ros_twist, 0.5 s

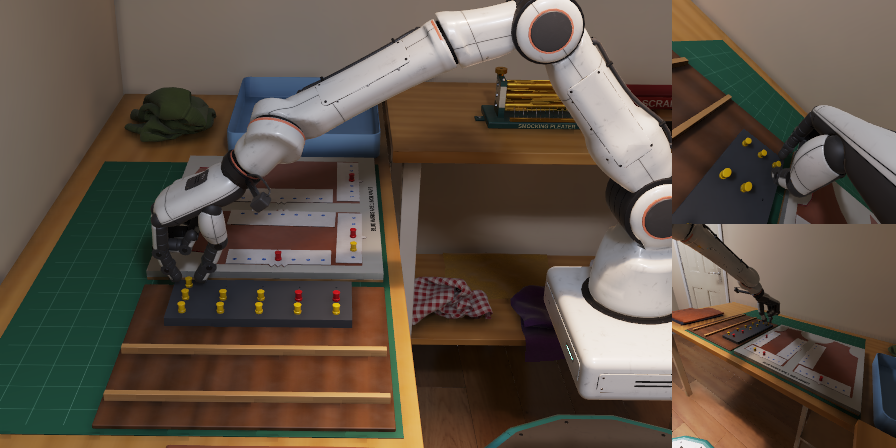R 799 30 48, 7 -12 -99, 100 1 6, 6, tips 21 47 176, 22 87 178, 9 62 106, -14 57 94, -30 56 84. Base. Camera 562 1293 785, 0 -89 -46, -100 0 1

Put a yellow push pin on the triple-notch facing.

twist: {linear: {x: 0.000, y: 0.000, z: -0.007}, angular: {x: 0.01, y: 0.01, z: -0.01}}
gripper: {position: 0.006}
thumb: {thumb_x: 0.001, thumb_y: 0.000, thumb_z: 0.002}
index: {index_x: 0.000, index_y: 0.000, index_z: 0.000}
middle: {middle_x: 0.000, middle_y: 0.000, middle_z: 0.000}
ring: {ring_x: 0.000, ring_y: 0.000, ring_z: 0.000}
little: {little_x: 0.000, little_y: 0.000, little_z: 0.000}
cmd_vel: {linear: {x: 0.000, y: 0.000}, angular: {z: 0.000}}
